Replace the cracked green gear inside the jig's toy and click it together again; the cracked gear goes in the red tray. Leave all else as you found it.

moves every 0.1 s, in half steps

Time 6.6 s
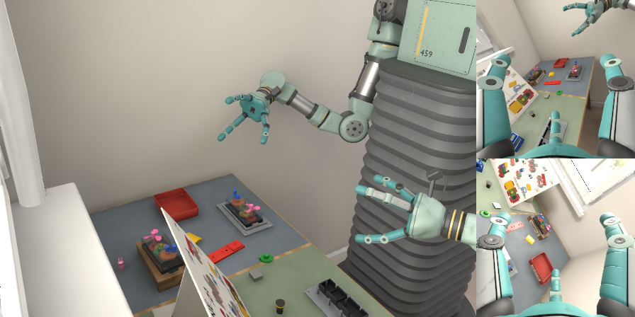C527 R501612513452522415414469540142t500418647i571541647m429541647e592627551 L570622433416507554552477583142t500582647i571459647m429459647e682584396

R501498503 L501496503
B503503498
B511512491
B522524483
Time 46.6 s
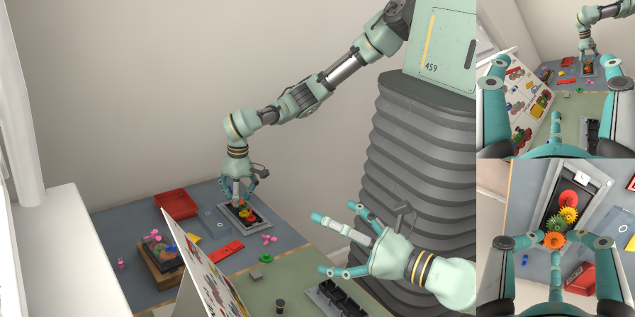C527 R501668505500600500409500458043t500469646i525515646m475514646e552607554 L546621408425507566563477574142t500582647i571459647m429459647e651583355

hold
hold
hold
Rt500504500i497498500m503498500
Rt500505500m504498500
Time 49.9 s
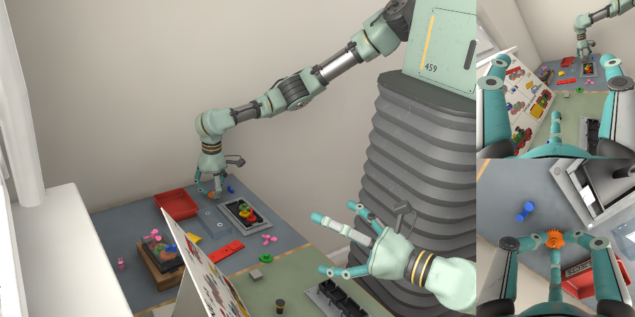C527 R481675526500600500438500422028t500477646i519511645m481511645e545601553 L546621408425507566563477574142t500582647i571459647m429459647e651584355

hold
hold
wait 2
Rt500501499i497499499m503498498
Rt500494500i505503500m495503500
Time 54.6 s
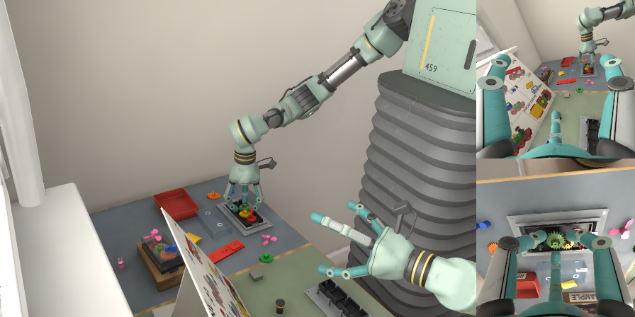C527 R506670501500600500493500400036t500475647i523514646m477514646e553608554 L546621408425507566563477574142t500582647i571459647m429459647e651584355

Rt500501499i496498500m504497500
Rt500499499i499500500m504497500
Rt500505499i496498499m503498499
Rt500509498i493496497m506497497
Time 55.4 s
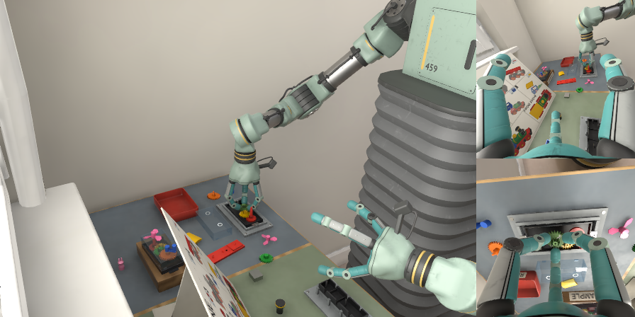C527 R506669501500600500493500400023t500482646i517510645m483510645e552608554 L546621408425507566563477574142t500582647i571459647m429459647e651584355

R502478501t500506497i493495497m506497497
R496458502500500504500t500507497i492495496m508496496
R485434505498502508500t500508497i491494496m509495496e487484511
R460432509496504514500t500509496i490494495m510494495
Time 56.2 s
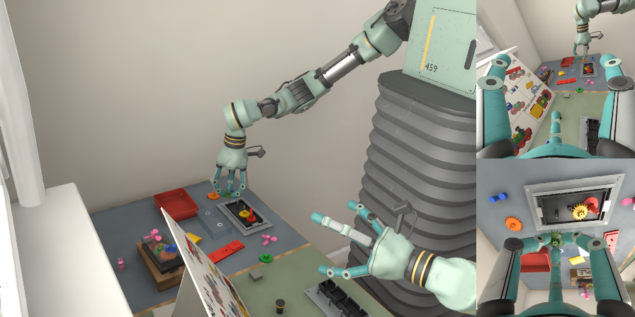C527 R492659503488599497490496401022t500482646i517510646m483510645e549604555 L546621408425507566563477574142t500582647i571459647m429459647e651584355

R358506526492508534500
R357508528492508534500
R357508528493506535500
R365508526493506533500
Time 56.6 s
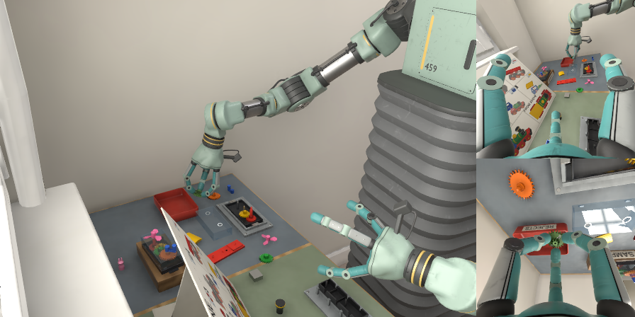C527 R470660507472596494487490401022t500482646i517510646m483510645e545601551 L546621408425507566563477574142t500582647i571459647m429459647e651584355

R380506523495506529500
R410502519496504523500
R446500513
R475498507
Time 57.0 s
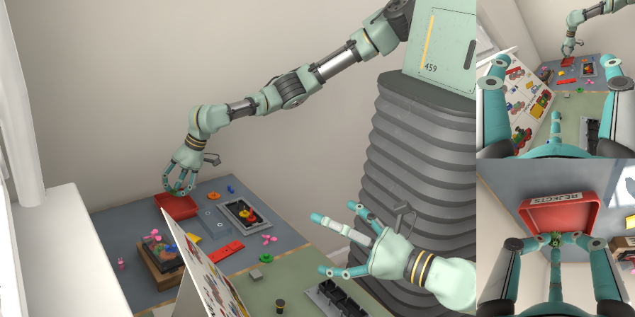C527 R454661510460591492486486402022t500482646i517510646m483510645e540596546 L546621408425507566563477574142t500582647i571459647m429459647e651583355

hold
hold
hold
hold
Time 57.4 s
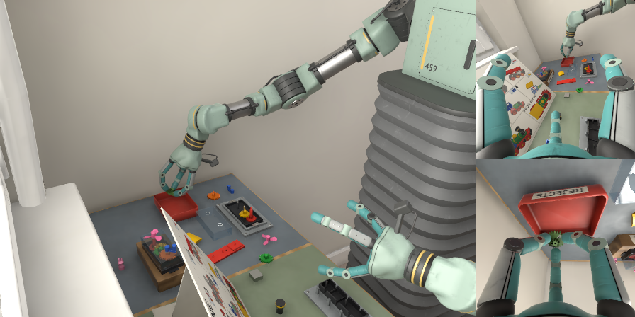C527 R453661510458591492486485402022t500482646i517510646m483510645e540596545 L546621408425507566563477574142t500582647i571459647m429459647e651583355

R502528501499502502500
R502556501
R502570501
R503562499
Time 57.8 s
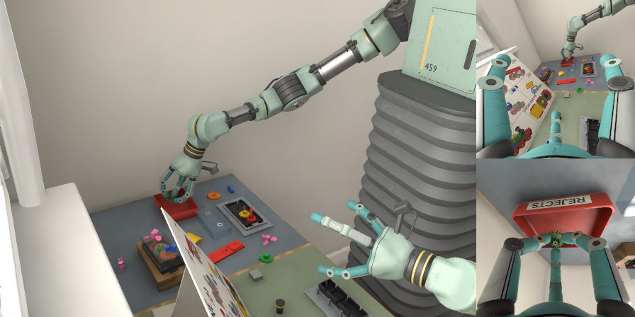C527 R453669510458590492485485402022t500482646i517510646m483510645e540597542 L546621408425507566563477574142t500582647i571459647m429459647e651583355

R503538502
hold
hold
hold
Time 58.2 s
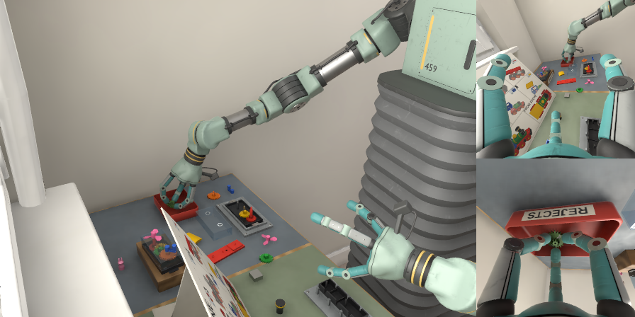C527 R453673510458590492485485402022t500482646i517510645m483510645e540597539 L546621408425507566563477574142t500582647i571459647m429459647e651583355

hold
R503498502
Ri487492493m513493493
Rt500506497i492494496m509495496
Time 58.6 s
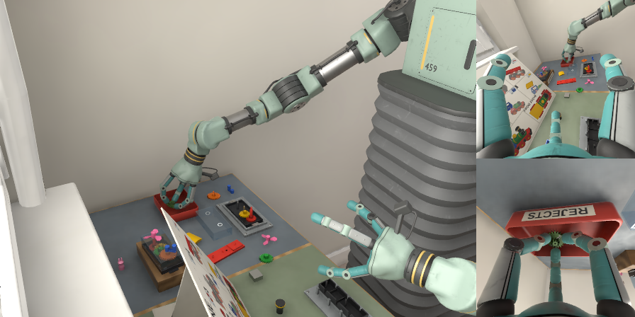C527 R453673510458590493485485402022t500482646i517510645m483510645e540597539 L546621408425507566563477574142t500582647i571459647m429459647e651583355

Rt500497499i500499499m501500499
Rt500491501i506503501m495503501
Rt500490501i507504501m494504501
Rm494504502
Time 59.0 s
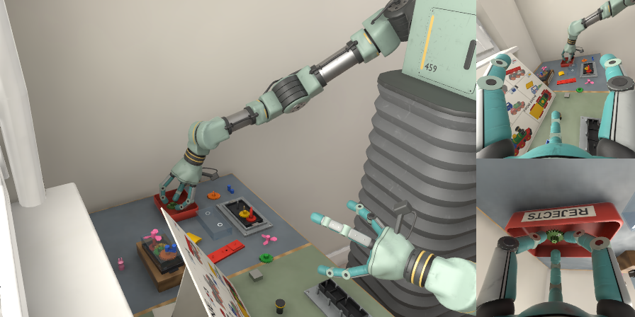C527 R453673510458590493485485402035t500474646i522513646m479512646e540597539 L546621408425507566563477574142t500582647i571459647m429459647e651584355

Rt500498500i503502501m497502501
hold
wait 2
R503492502
R503478502
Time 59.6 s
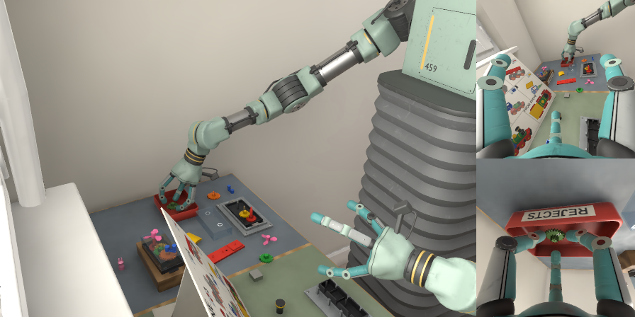C527 R453673510458590493485485402038t500473646i524514647m477514647e540597539 L546621408425507566563477574142t500582647i571459647m429459647e651583355

R504460500
R513438494499500497500
R527426481501502494500
R556436456500502488500
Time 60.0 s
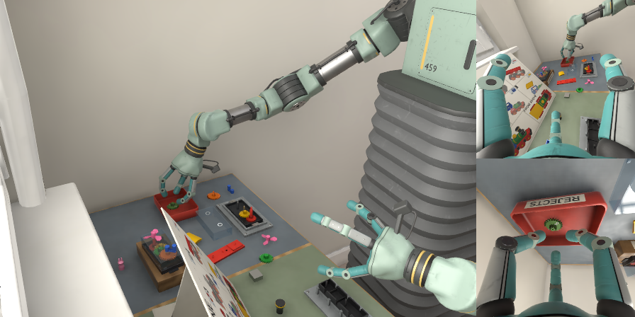C527 R454665508459591493485485402038t500473646i524514647m477514647e541597543 L546621408425507566563477574142t500582647i571459647m429459647e651583355

R582458434503504483500
R602480416502506480500
R613492406503506479500
R615498405503506479500
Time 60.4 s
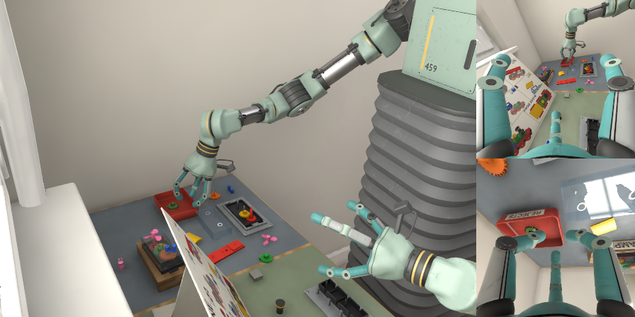C527 R469662496467594495481488403038t500473646i524514647m477514647e544601543 L546621408425507566563477574142t500582647i571459647m429459647e651583355

R616500403503506479500
R616502403502506480500
R616502403500506479500
R616502403501506478500
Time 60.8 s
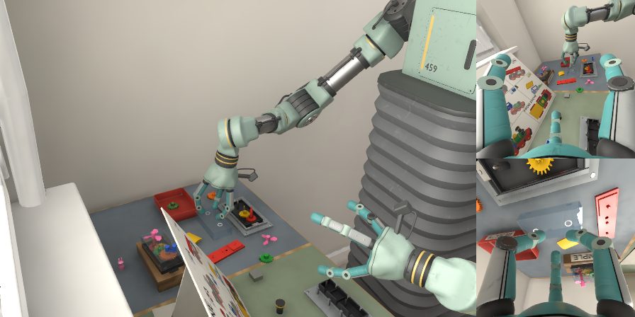C527 R486662482477597497477491403038t500473646i524514647m477514647e549607535 L546621408425507566563477574142t500582647i571459647m429459647e651583355

R616500403501508478500
R616500403503508479500
R616502403503506479500
R615502405503506479500
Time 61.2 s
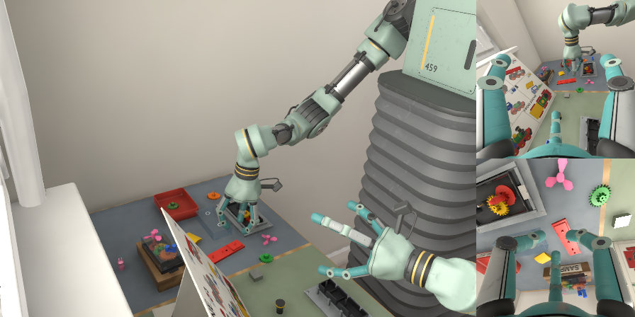C527 R503663467488599498473495404038t500473646i524514647m477514647e554610525 L546621408425507566563477574142t500582647i571459647m429459647e651584355

R612504408502506480500
R597518420502506480500
R578532437503504483500
R550534462
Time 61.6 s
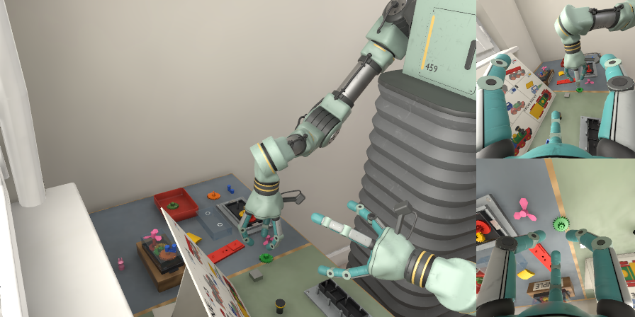C527 R518666455498600500470499405038t500473646i524514647m477514647e559612514 L546621408425507566563477574142t500582647i571459647m429459647e651584355

R527524481500502493500
hold
R504504500
hold
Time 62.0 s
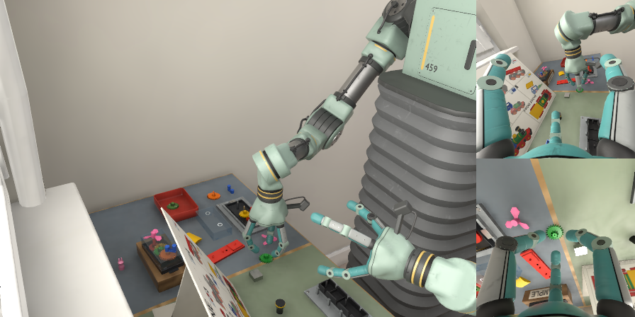C527 R520669453500600500469500405038t500473646i524514647m477514647e560612511 L546621408425507566563477574142t500582647i571459647m429459647e651584355

hold
hold
hold
R501516503500508500500t500495500i504502500m495502500
R501534505500514500500
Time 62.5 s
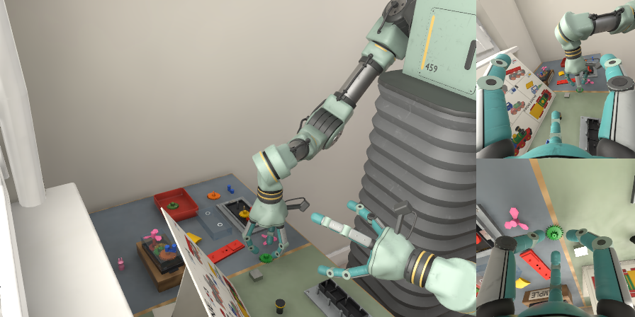C527 R520670453500600500468500405042t500471646i525515647m475514647e560612511 L546621408425507566563477574142t500582647i571459647m429459647e651584355

R501544505500514500500m496502500
R501540505
R501524503
R501512503
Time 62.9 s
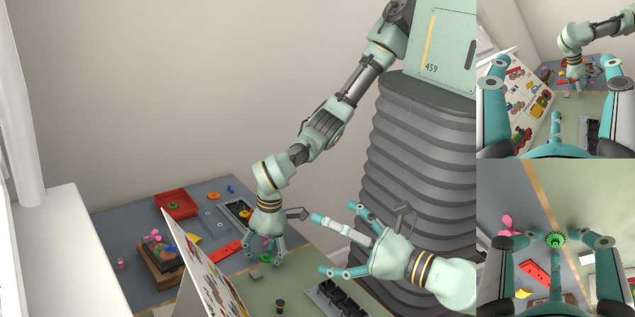C527 R520676454500600500463500407048t500468646i527516647m472516647e561613511 L546621408425507566563477574142t500582647i571459647m429459647e651584355

hold
hold
hold
Rt500504500i496499500m504499500
Ri496498500m505498500
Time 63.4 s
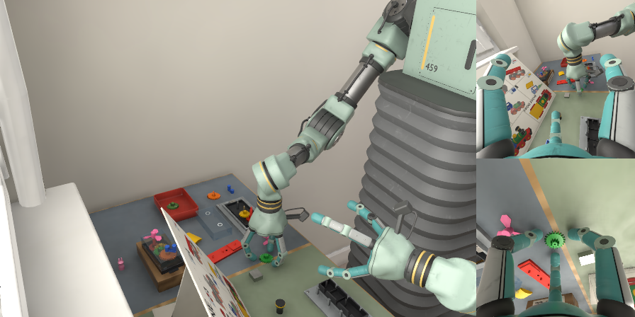C527 R520676453500600500463499407046t500469646i527515647m472515647e561613511 L546621408425507566563477574142t500582647i571459647m429459647e651584355

Rt500504500
Rt500504500i496498500m505498500
Rt500504500i496498500m505498500
Rt500504500i496498500m505498500
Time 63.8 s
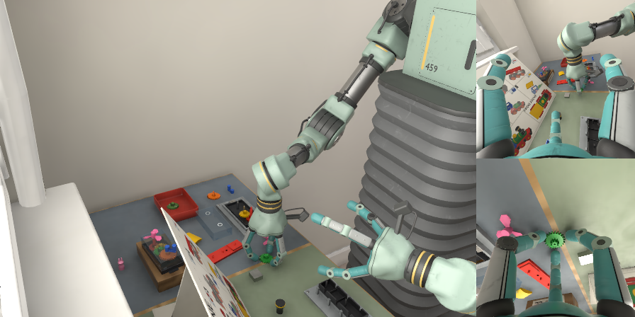C527 R519676453500600499463499407036t500474646i523513647m477513647e561613511 L546621408425507566563477574142t500582647i571459647m429459647e651584355

Rt500504500i496498500m505497500
Rt500504500i496498500m504497500
Rt500502500i499500500m502499500
Rt500503498i494497497m506496497
